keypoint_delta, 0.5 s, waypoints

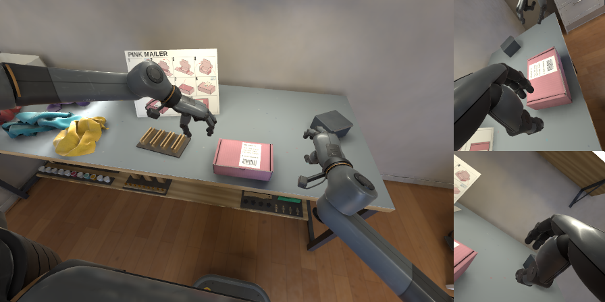R 262 440 386, 1 79 62, 11 -62 78, 50, tips 16 14 123, 27 80 125, 6 80 124, -13 40 66. L -94 429 441, 0 100 1, -98 0 -21, 50, tips 17 -14 124, 27 -80 124, 6 -80 124, -13 -40 66. Base. Head 10 50. Camera 608, 0 77 64, 100 0 0

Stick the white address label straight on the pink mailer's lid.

done
